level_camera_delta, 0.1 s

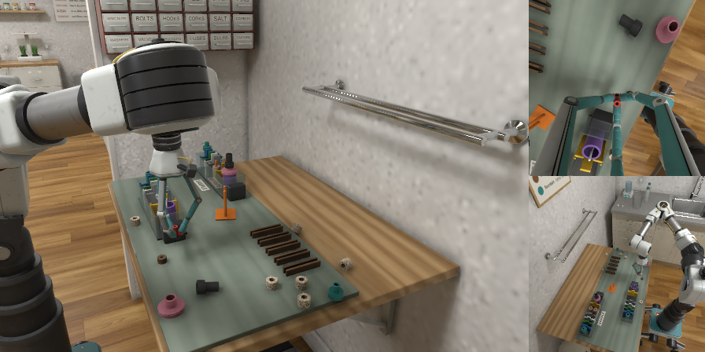R -204 463 806, 0 100 0, -96 0 -27, 9, tips 0 -11 199, 10 6 199, -9 6 200. Base. Camera 1332, 0 38 93, 100 0 0

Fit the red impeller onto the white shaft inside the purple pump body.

R477471559501516501491t500507498i491495497m510494496 B500500500
